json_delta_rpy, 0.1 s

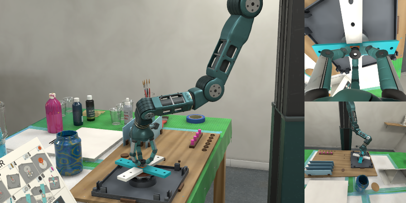R 478 96 116, 0 0 -100, -39 92 0, 26, tips 0 -21 152, 18 10 152, -19 11 152. Base. Camera 333 1608 753, 6 -97 -25, -100 -6 -3

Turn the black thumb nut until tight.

{"arm": {"rotation": {"roll": -0.1, "pitch": -0.1, "yaw": -11.1}, "grip": 0.08}}
